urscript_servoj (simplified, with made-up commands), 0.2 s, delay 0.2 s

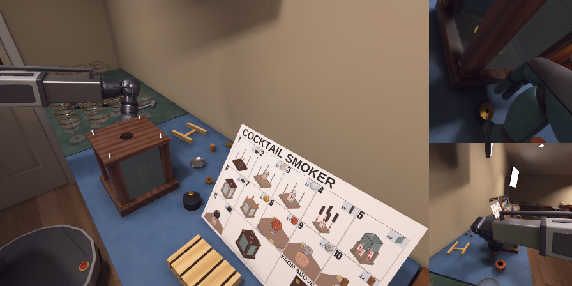R joints 32 81 150 -33 -98 119, 487 -401 905, 0 -1 -100, -87 -50 1, 44, tips 15 18 122, 24 77 123, 6 77 122, -9 31 79, -18 32 70. Torso joints 706. Base. Camera 71 -1134 1457, 64 52 -56, 61 -79 -2
servoj([0.5586, 1.4087, 0.150, -0.5778, -1.7185, 2.0725])
rq_move(134)
set_thumb([0.015, 0.018, 0.122])
set_index([0.024, 0.077, 0.123])
set_middle([0.006, 0.077, 0.122])
set_ring([-0.009, 0.031, 0.079])
set_little([-0.018, 0.032, 0.070])
set_torso([0.706])
set_base([0.000, 0.000, 0.0000])

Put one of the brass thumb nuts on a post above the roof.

servoj([0.5578, 1.3625, 0.157, -0.5739, -1.6802, 2.0983])
set_middle([0.006, 0.078, 0.123])
set_ring([-0.008, 0.031, 0.078])
set_little([-0.018, 0.032, 0.071])
